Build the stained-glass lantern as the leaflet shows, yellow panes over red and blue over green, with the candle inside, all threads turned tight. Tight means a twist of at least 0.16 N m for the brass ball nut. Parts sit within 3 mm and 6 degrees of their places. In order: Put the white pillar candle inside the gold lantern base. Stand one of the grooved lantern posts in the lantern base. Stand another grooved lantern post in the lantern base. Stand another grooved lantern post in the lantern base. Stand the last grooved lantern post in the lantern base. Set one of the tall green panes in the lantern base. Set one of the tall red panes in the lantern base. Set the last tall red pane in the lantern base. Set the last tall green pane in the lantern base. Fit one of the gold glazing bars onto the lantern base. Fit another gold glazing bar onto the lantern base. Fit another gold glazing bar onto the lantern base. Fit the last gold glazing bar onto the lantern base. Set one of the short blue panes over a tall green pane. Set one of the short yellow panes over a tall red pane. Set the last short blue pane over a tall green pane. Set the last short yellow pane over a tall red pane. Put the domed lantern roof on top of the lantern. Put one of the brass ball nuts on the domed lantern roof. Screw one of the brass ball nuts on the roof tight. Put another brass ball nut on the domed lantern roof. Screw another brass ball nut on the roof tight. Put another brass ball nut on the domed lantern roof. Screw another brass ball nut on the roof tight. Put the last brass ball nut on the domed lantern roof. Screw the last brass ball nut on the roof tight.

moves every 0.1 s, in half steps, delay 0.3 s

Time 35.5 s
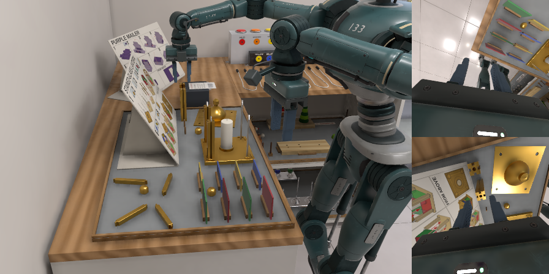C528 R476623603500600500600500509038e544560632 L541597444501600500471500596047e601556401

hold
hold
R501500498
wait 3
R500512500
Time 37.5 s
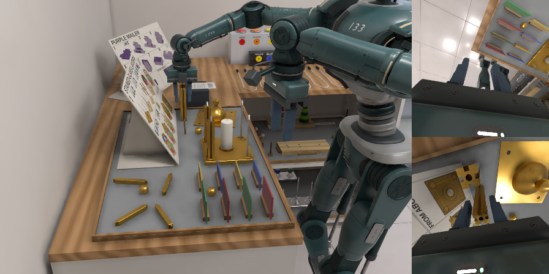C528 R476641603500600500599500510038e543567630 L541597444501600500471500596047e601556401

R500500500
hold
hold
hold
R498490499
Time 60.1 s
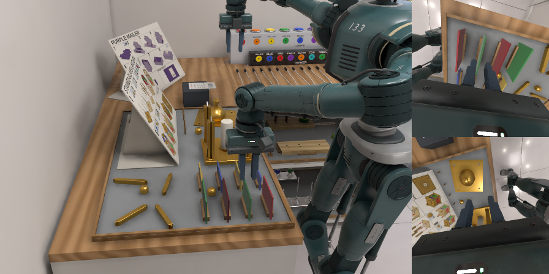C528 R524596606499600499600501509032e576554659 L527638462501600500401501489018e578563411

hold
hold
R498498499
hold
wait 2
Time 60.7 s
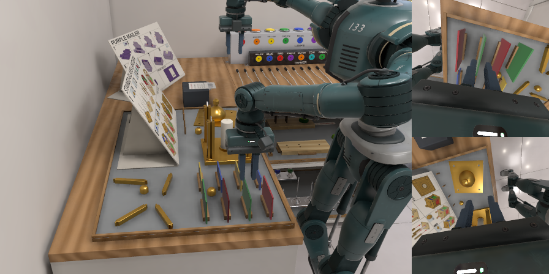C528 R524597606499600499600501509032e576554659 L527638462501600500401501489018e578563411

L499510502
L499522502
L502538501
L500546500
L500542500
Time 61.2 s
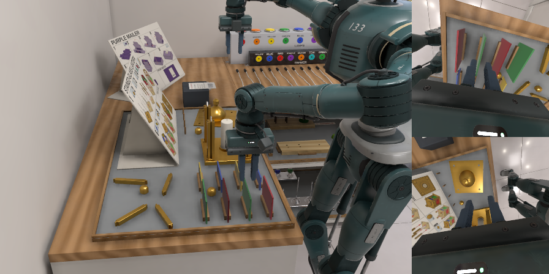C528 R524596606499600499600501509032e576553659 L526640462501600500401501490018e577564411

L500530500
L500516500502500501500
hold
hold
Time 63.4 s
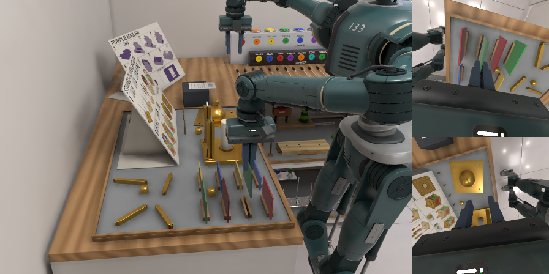C528 R524597606499600499600501509032e576553659 L527630462501600501401501490003e579562410

hold
L499492514500488500500
L496482535500474500500
L489466565500452500500
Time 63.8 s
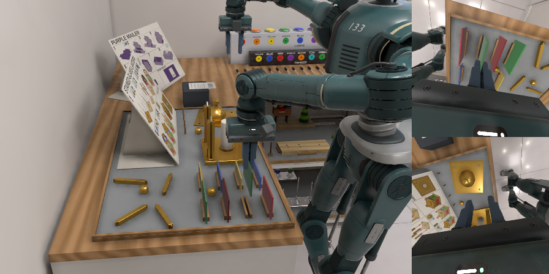C528 R524597606499600499600501509032e576553659 L526630462501600501401501489003e579561410

L485456590500434500500
L482446608500422500500e434462565
Re501494498 L482444613500418500500e434458575
L484442614500416500500
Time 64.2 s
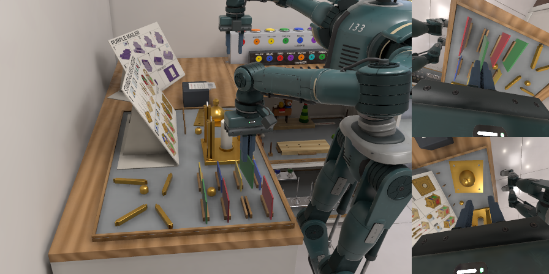C528 R524596606499600499600501509032e576553659 L525625472501600501407501464003e571558417

L484442614500414500500
L483442616500414500500
L482444613502416501500
L486454599500426503500
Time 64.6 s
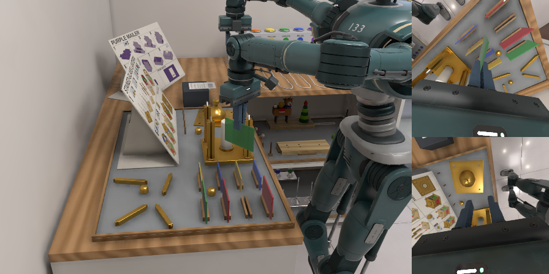C528 R524596606499600499600501509032e576553658 L521613495501600500443501418003e558549434

R500500500 L490470578500442503500
L493506551500462500500
L495536526501478498500
L498548509
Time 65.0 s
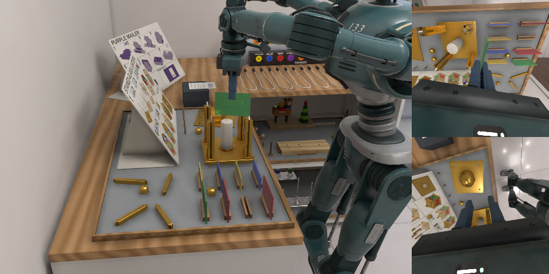C528 R524597606499600499600501509032e576553658 L518603516500600500491500400003e552544449

L499542502
L500524500
hold
hold
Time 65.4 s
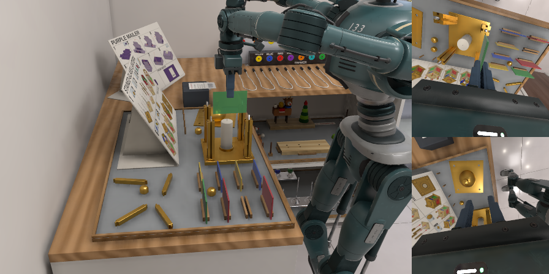C528 R524597606499600499600501509032e576553658 L517609523501600500510500401003e548546456

hold
L501500498e502492501
L501502498500498500500
L502504501
L502508501
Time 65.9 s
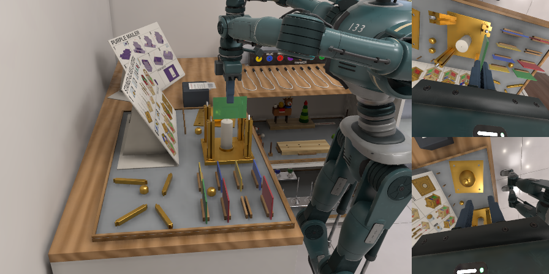C528 R524597606499600499600501509032e576553658 L517611523501600500510500401003e548547456

L500510500
L500510500
L500508500
hold
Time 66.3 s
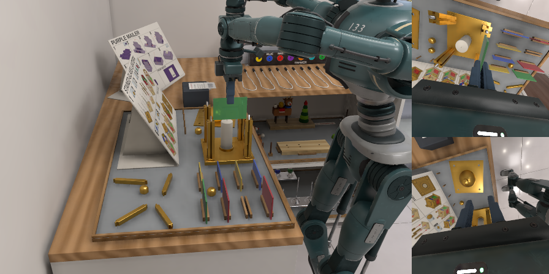C528 R524597606499600499600501509032e576553659 L517612523501600500511500401003e548546456

hold
hold
L500514500
L500532500
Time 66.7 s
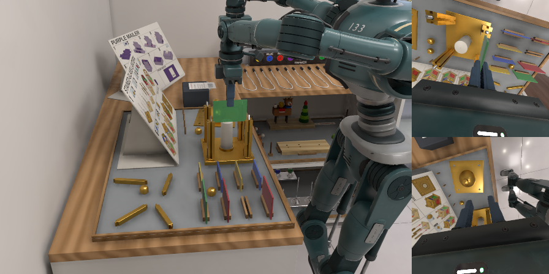C528 R524597606499600499600501509032e576553659 L517614523501600500511500401003e548547456

L500558500
L500576500
L500586500
L500584500
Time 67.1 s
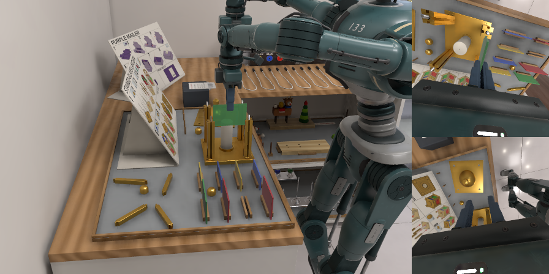C528 R524597606499600499600501509032e576553659 L517618523501600500511500401003e548549456

L501576498
L501564498
L500544500
L499526502
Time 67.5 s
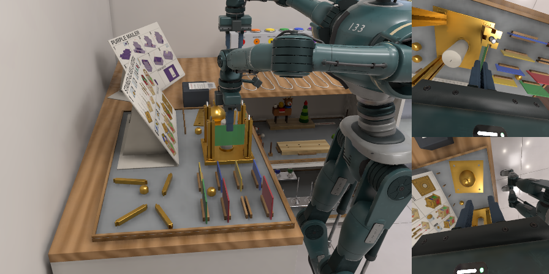C528 R524597606499600499600501509032e576553659 L517636523501600500511500401003e546558457

L500512500
hold
hold
hold
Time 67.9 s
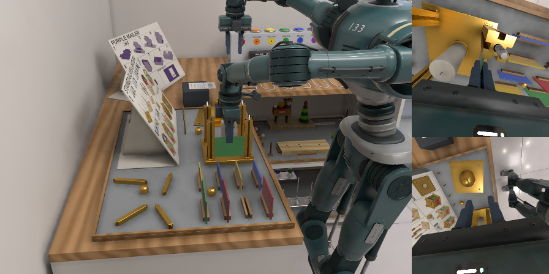C528 R524597606499600499600501509032e576553659 L517645523501600500511500401003e545563459

L500500500500500500515
hold
hold
hold
L500490500
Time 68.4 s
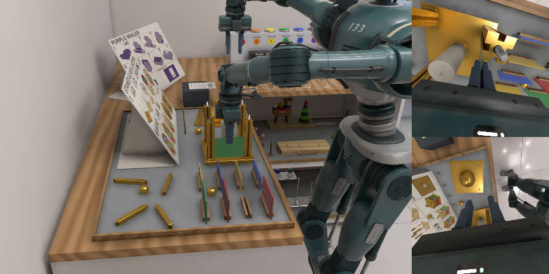C528 R524597606499600499600501509032e576553659 L517645523500600500511500401012e545563459

L500474500
L501452496500502500500
L503432490500508500500
L512436469500524500500
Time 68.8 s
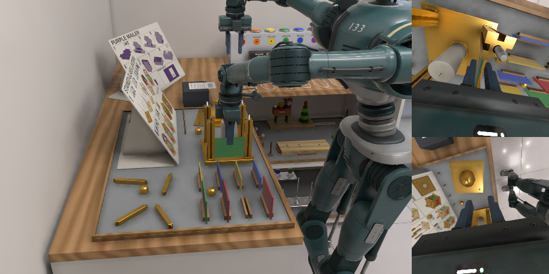C528 R524597606499600499600501509032e576553658 L517644523501600500511500401018e545562458

L525460436498548499500
L534486407498570499500e536484412
L542498388500584500500e550492397
L545502381501590498500e565498388
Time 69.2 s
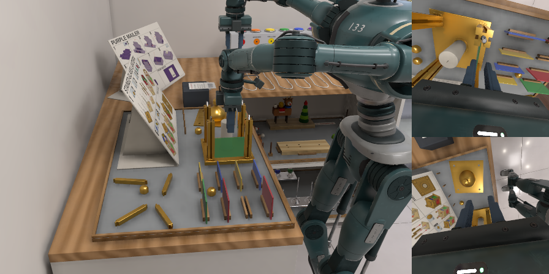C528 R524597606499600499600501509032e576553659 L518632520500600500503500400018e547557454

L546504376500594497500e576506390
L546504376498594499500e585508399
L546504376500594500500e597508406
L542508388500586500500
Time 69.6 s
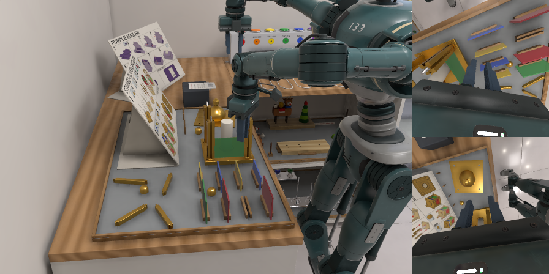C528 R524597606499600499600501509032e576552659 L527630498500600501448501415018e557555432

L536514409498572499500
L525522436498552499500
L512532466498528499500
L504530485498512499500
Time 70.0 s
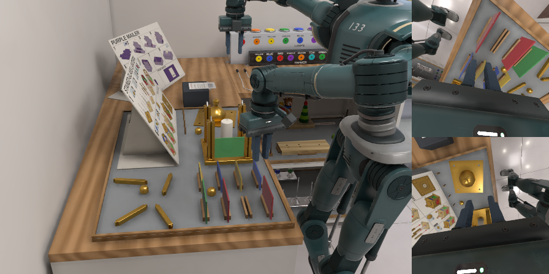C528 R524597606499600499600501509032e576552659 L538632470501600501404501471018e581558410

L501516496
hold
hold
L500510503
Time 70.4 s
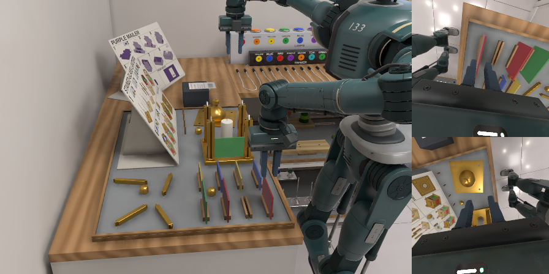C528 R524597606499600499600501509032e576552659 L540638463501600500400501490018e584560407

L499522502502498501500
L500538500
L501546498
L500542500
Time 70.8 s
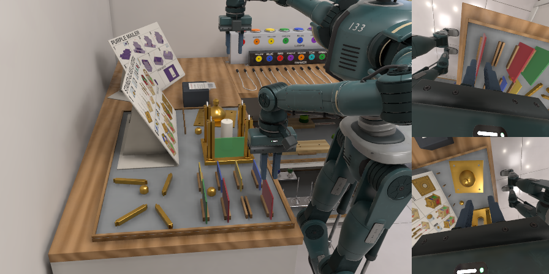C528 R524597606499600499600501509032e576552659 L540639464501600500401501490018e584560408

L500530500
L500516500
hold
hold
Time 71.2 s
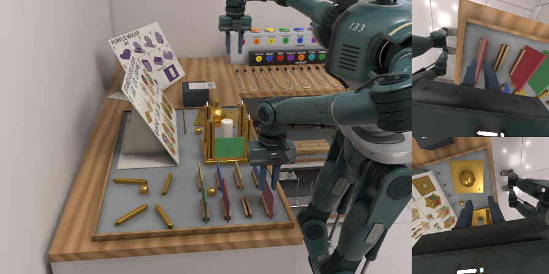C528 R524597606499600499600501509032e576552659 L540648463501600501401501489018e582565408

hold
L500498500500500500482
hold
hold
hold
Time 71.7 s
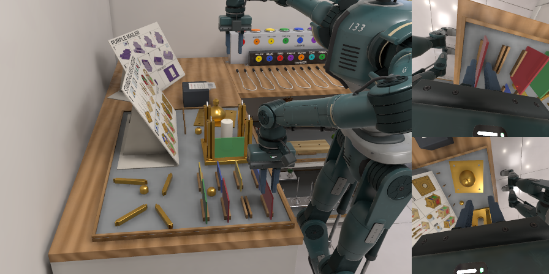C528 R524597606499600499600501509032e576552659 L540649463501600501401501489017e582565408

L500492500
L500476500e503484500
L500450500
L500422500
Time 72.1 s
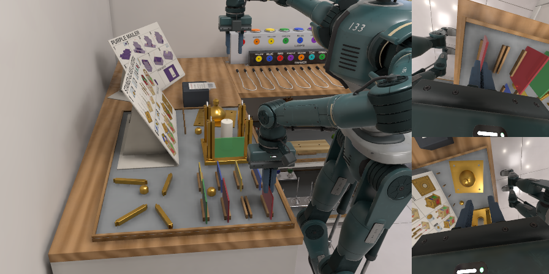C528 R524597606499600499600501509032e576552659 L540649463501600501401501489003e582565408

L500418500
L500436500
L500464500
L500486500
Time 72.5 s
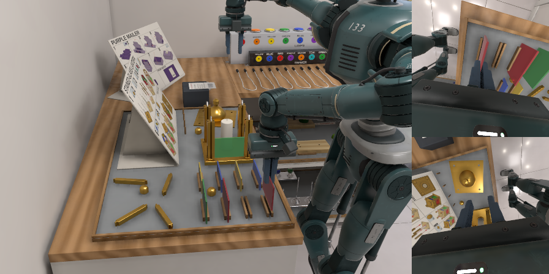C528 R524597606499600499600501509032e576552659 L540636463500600501401501489003e586559407

hold
L500500500
hold
hold
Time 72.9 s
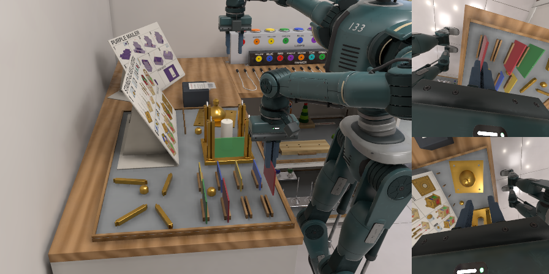C528 R524597606499600499600501509032e576552659 L540630463501600501401501489003e586558407

L500484500
L499464502
L497434513
L495414529e486460515
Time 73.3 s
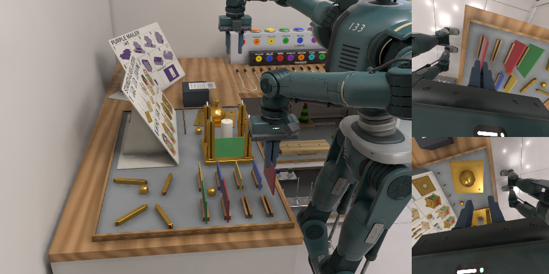C528 R524597606499600499600501509032e576552659 L540630463501600501401501489003e587557407

L493416558e463450532
L489432585e441448550
L485454607
L483472619
